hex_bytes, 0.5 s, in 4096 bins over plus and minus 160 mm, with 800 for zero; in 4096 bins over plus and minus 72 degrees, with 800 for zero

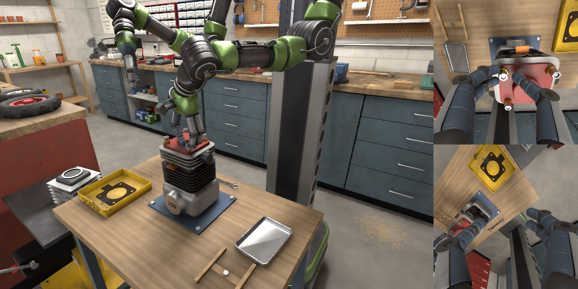R -282 165 834, 0 100 0, -28 0 96, 70, tips 0 -45 145, 12 43 147, -12 43 146. L -93 295 625, -1 100 -2, -71 0 71, 20, tips 0 19 146, 12 -18 147, -12 -18 147. Base. Camera 549, -2 44 90, 100 4 0

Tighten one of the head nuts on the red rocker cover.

80080080080080080070F80080080080080080080080080081A80A80E7FD803686FFF80076D80080088F801800875803800800800
